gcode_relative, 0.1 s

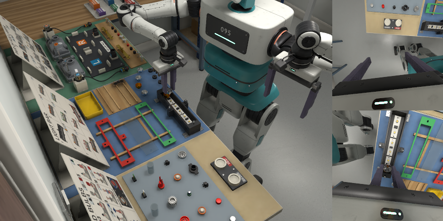R 303 -156 924, 0 -1 -100, 99 -14 0, 30. L 241 339 1142, 0 0 -100, 0 -100 0, 128. Base. Camera 1039 650 1908, -46 -52 -72, -73 68 -2

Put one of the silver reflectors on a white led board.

T1 G91 G1 X0.2 Y2.7 Z-7.3 A-0.1 B0.2 C-0.9 S25.2
